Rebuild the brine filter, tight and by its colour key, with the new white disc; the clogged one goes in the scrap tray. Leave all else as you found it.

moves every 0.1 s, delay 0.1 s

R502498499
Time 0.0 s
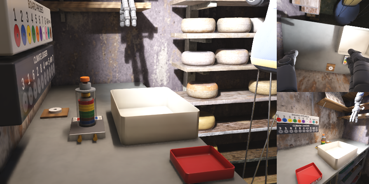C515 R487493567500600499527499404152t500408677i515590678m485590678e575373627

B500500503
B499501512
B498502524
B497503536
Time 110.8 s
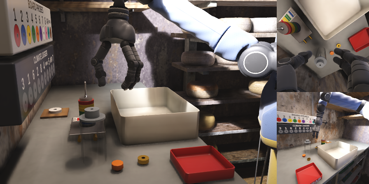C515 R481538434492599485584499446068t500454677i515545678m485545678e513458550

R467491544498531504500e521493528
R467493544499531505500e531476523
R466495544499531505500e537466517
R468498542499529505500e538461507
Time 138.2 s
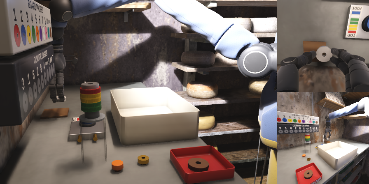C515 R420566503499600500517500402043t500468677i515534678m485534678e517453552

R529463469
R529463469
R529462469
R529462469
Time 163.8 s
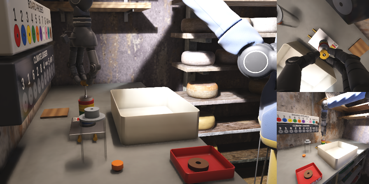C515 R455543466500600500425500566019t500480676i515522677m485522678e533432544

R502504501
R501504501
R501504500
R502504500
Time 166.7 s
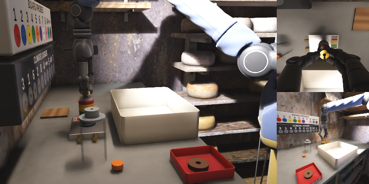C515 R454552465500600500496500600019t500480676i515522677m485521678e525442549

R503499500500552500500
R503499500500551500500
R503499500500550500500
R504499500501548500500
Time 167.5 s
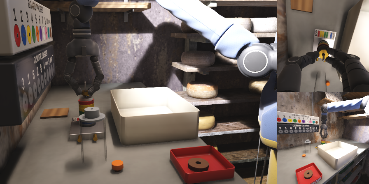C515 R454552466499600500598501518019t500478677i515520677m485519677e520450553

R504500500500547500500t500512496i500495498m500497499e500498496
R504499499500546500500e498501498
R504499499499545499500e493510502
R504500500499545499500e496507501
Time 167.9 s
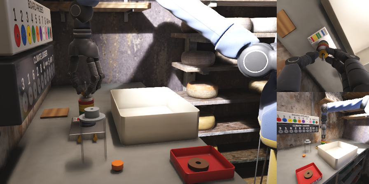C515 R454552466499600501588501452019t500477677i515520677m485518677e520450553

R504500500499545500500e500499498
R505499499500545500500e498502499
R505499499500545500500e493510502
R504500499499545500500e498502499
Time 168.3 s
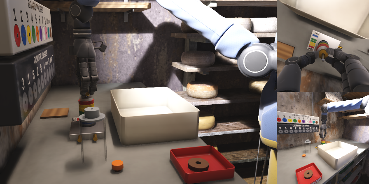C515 R454552467499600501541501409019t500477677i515519676m485518677e520450554

R504500499499544500500e500498498
R505499499499545500500e496506501
R504500498499545500500e494509502
R504500498499545500500e499499498
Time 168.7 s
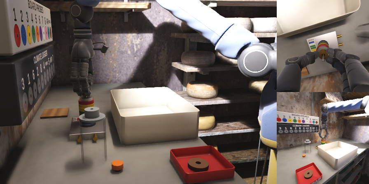C515 R454552467499600500478500403019t500478677i515519676m485519677e520451554

R505499498500545500500e498500498
R504499498500545500500e494510502
R503500498499544500500e494511503
R503500498499545500500t500512495i500496499m500494498e500499498
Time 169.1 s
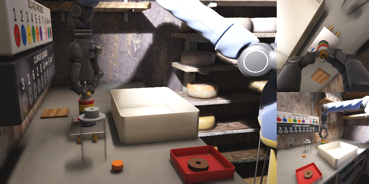C515 R455552467500600501423500436019t500479677i515520676m485520677e520451554

R503499497499547500500
R503499497500548500500
R502500498500534500500e493511502
R502500498500515500500
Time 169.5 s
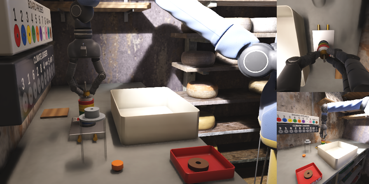C515 R455552466500600500400500496019t500480676i515521677m485522677e519452554

hold
hold
R501500499499498500500t500508497e500498499
R501500500499495500500t500503499i500498499m500497499e504492496
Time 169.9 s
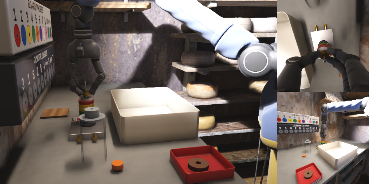C515 R455552466500600501400500502019t500480676i515521677m485522677e519453554

R501500500500490500500t500499500i500501500m500501500e506488493
R501500500500482500500t500498500i500502500m500502500e501496496
R501500500500469500500t500497500i500503500m500504500
R501500500499457499500t500497500i500504500m500504500
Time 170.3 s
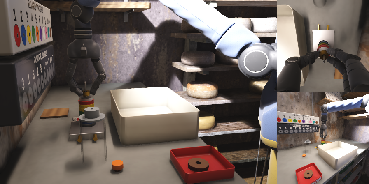C515 R455553466500600500402500482023t500477676i515522677m485524677e521448552

R501498501500450499500t500497500i500502500
R501498501500449500500m500501500
R501498501500449500500m500499500e508486491
R501498501500448500500t500498499i500501500m500499500
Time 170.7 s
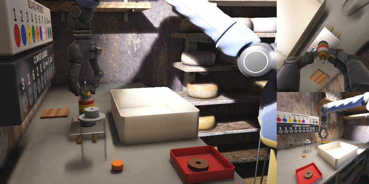C515 R454553466500600500437500422029t500474676i515525677m485527677e524444550

R501498501500448500500t500498500i500501501
R501498500499449500500i500502501m500501501e508486489
R500498500499449500500
R501498500500448500500t500499500
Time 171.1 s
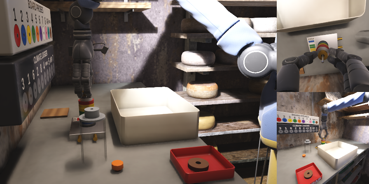C515 R454553466500600500508500400032t500472676i515526678m485527678e529437546

R501498500500448500500i500501500
R501498500500449500500e508486484
R500498500500449500500
R501498500500449500500
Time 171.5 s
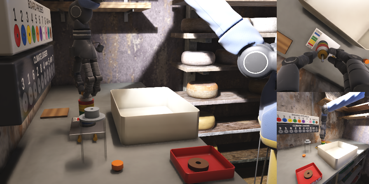C515 R454553466500600500574500433033t500471676i515527678m485527678e533430540

R501498499499448500500e509487483
R501498500499448500500
R502498500500447500500
R502498499500447500500
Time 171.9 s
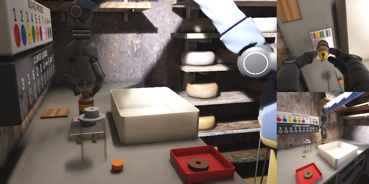C515 R454553466500600500600500503033t500471676i515527678m485527678e538423532

R502498499500449500500
R502498500499450500500
R502498500499450500500e501497493
R502498500500451500500e496502500
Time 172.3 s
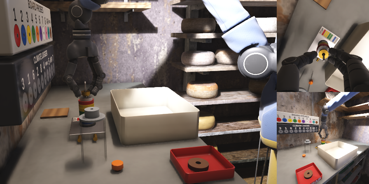C515 R454553466500600500571500570033t500471676i515527678m485527678e543417524

R502499501500451500500e495504501
R502499500500451500500e496503500
R502498499500450500500e496502500
R502498500500450500500e495502500
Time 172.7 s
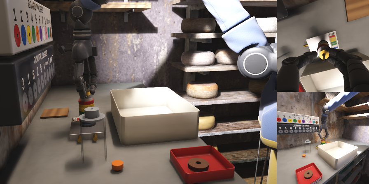C515 R454553466500600500507500600033t500471676i515527678m485527678e543417524

R502498501500451500500e496503500
R502498501500451500500e496503500
R502498500500453500500e496503500
R502498500500469500500
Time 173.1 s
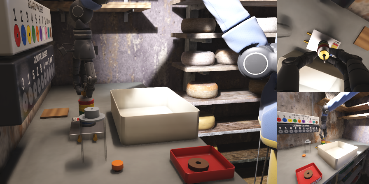C515 R455553466500600500439500579033t500471676i515527678m485527678e543417524

R502498500500488500500
hold
R501499501500500500500
R501499501
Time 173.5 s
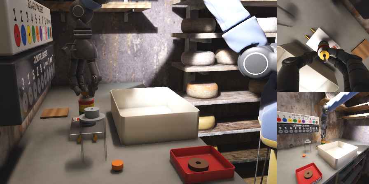C515 R455553466500600500425500566033t500471676i515527678m485527678e544416523

Rt500502500i500497500m500496500
R502498501500501500500t500504500i500496500m500495500e492507506
R501498501500502500500m500495500e490510511
R501499501500504500500t500504501i500496501m500495500e489511512
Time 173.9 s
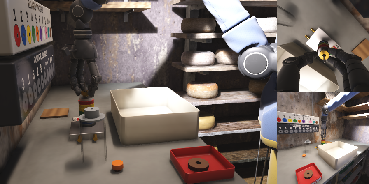C515 R455553466500600500426500567028t500474676i515525678m485524678e543417524

R501499500500507500500t500504501i500496501m500495500e489511511
R502498500500511500500t500504500i500495500m500499500e485515516
R502498500500517500500t500506500i500500499e482519520
R501499500500531500500t500504498i500496498m500495498
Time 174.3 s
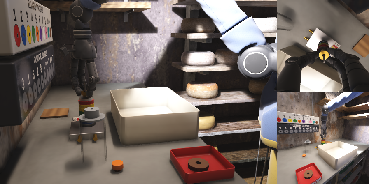C515 R454553466500600500435500576023t500477677i515522679m485522679e540421531

R501499500500545500500t500508497i500493497m500491497
R501498500500552500500t500509496i500490497m500490497
R501498500500552500500t500510496m500490497
R502498500501552501500t500511496i500490497m500490497
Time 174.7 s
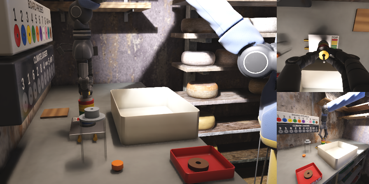C515 R454553466500600499493501600020t500478677i515521678m485520678e534428539

R502498500501552501500
R502498500500551500500
R502498501500551500500
R502498501500550500500
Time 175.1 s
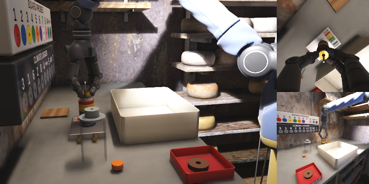C515 R454553466500600500563500577019t500478677i515521678m485520678e529436545

R502498500500548500500e490513505
R502498500500546500500
R503498500500547500500
R502498500500550500500
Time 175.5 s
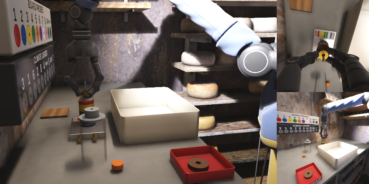C515 R454553466500600500598500518019t500478677i515520678m485519678e526441549

R502498501500551500500
R503498500500551500500
R503498500500551500500
R503498500500551500500i500493498m500493497
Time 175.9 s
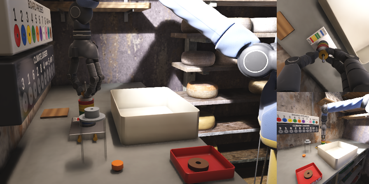C515 R454553467500600500585500447019t500477677i515519678m485519678e522448553

R503498500500551500500
R503498500500549500500e496504499
R503498500500546500500e502494494
R503498500500545500500
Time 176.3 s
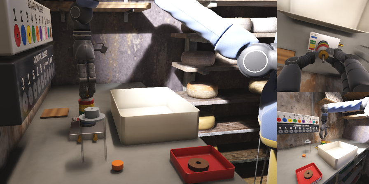C515 R454553467500600500528500404020t500477677i515520678m485519678e519453555

R503498500500545500500
R502498500500545500500e496505500
R503498500500545500500e498501499
R503498499500545501500e503493496
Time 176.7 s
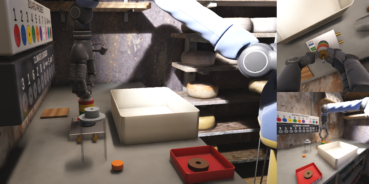C515 R454553467500600500463500407019t500478677i515520678m485519678e519453555

R502498499500546501500e501497497
R503498499500548500500
R502498500499548500500
R502498500499547500500e497503501
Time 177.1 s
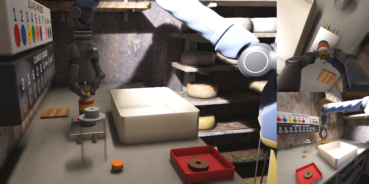C515 R454553467500600500413501452019t500478677i515520678m485520678e520452554

R502498499500545500500e502494496
R502498499501531501500
hold
R502498500499502500500
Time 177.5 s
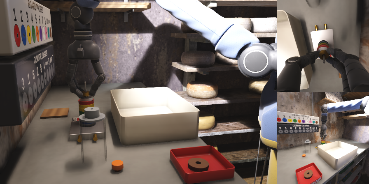C515 R455553466500600501400500502019t500478676i515520678m485520678e520452554

hold
hold
hold
hold
R501498500500498500500t500507497i500495498m500494498e501495495
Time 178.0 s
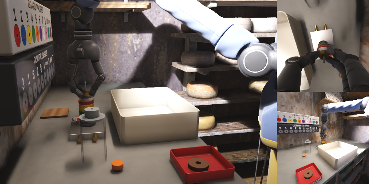C515 R455553466500600500400500503019t500479676i515520678m485520678e520452555

R501498500500495500500t500501500i500499500m500499500e504489492
R502498500500490500500t500499500i500501500m500501500e508484490
R502498501500482500500t500498500i500503500m500503500
R501498501500468500500t500497500i500504500m500504500
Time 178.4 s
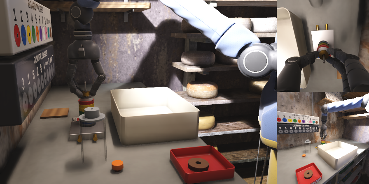C515 R455553466500600500400500492022t500477677i515522678m485522678e522447552

R501499501500456500500t500494500i500506500m500505500e506487491
R501498501500452500500t500495500m500505500
R502498501500454500500i500503500m500503500
R501498501500455500500e501497497
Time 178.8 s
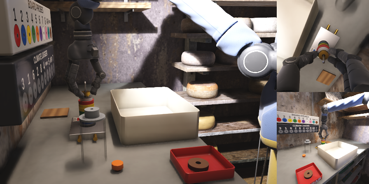C515 R455553467500600500424501435033t500472677i515527678m485527678e526441549

R500498501500453500500
R500498501500450500500
R501498500500448500500
R501498500500448500500e509485486
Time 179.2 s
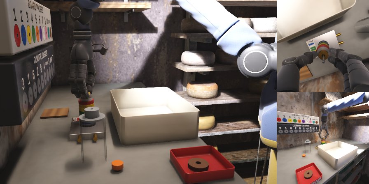C515 R454553467500600501483501401034t500471677i515528678m485528678e528437546

R501498500500448500500
R501498500500449500500
R501498500499449500500e508486484
R500498500500448500500
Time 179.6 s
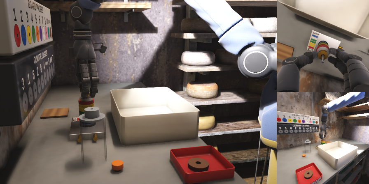C515 R454554467500600500556500417034t500471677i515528678m485528678e533430540

R501497500500447500500
R502498499500447500500
R501499500500447500500
R501498500500446500500e508488479
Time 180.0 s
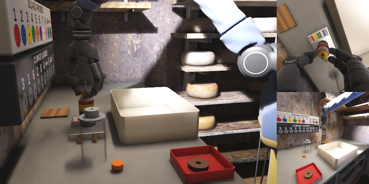C515 R454553466500600500598500480034t500471677i515528678m485528678e538423532

R501498500500446500500
R502498499499448500500
R502498500499450500500e501498492
R502498500500451500500e497502498
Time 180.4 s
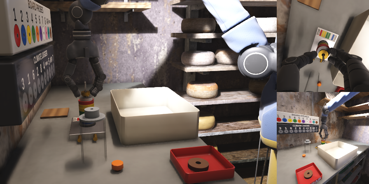C515 R454553466500600500584500554034t500471677i515528678m485528678e543417524

R502499500500451500500e494504500
R502498500500451500500e495503500
R502498500500451500500e495503500
R502498500500451500500e495503500
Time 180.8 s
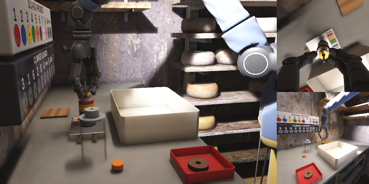C515 R454553466500600500528500596034t500471677i515528678m485528678e543417524

R502498500500450500500e495503500
R502498500500450500500e496503500
R502498501500451500500e496503499
R502498501500452500500e496503499
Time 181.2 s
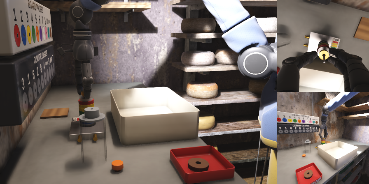C515 R454553466500600500457500590034t500471677i515528678m485528678e543417524

R502498501500465500500e495503499
R502499500500484500500
hold
hold
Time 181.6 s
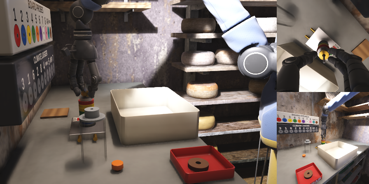C515 R455553466500600500425500566034t500471677i515528678m485528678e543417524

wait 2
R502498501
hold
R502498501
hold
R501498501
hold
Rt500505500i500494500m500495500
R502498500500501500500e492507504
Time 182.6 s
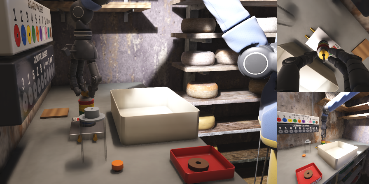C515 R455553466500600500425500566034t500471677i515528678m485528678e543417524

R502498500500503500500t500505500i500494500m500495500e490510509
R501498500500505500500t500505500i500498500m500495500e489511511
R501498500500508500500t500505500m500495500e487512512
R501499500500513500500t500501500i500500499m500495500e484517517
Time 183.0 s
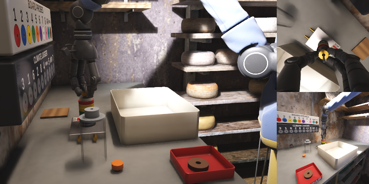C515 R455553466500600500428500569024t500476677i515523679m485522678e542419528

R501499500500521500500t500502499i500497499m500499499e482520520
R501499500500535500500t500506497i500493498m500496498
R501498499500547500500t500511496i500491497m500493497
R501498500501552500500t500514495i500490497m500491497
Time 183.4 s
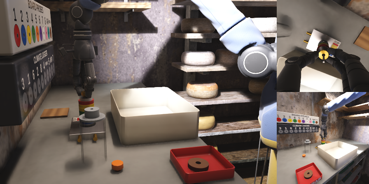C515 R454553466500600499454501589022t500477677i515522678m485521678e536425536

R501498500501552500500
R501498500500551501500
R501498501500551501500
R501498501500551500500
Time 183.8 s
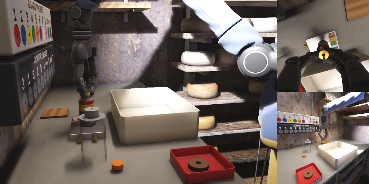C515 R454554466500600500527500596020t500478676i515522678m485519678e531432542

R501498501500552500500
R502498501500550500500
R502498501500547500500e491511504
R502498501500545500500
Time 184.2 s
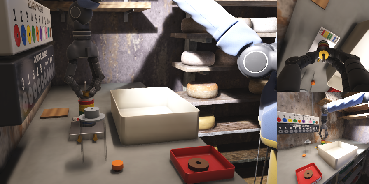C515 R454553466500600499585500553020t500478677i515521678m485519678e527440548

R503498502501546500500
R503498502501549500500
R503498502500551500500
R503498502500551500500
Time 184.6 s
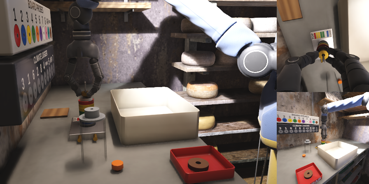C515 R453554466500600500599500487020t500478677i515521678m485519678e524444551

R503498501500551500500
R503498501500552500500
R504498501500551500500
R504498501500548500500e498502498
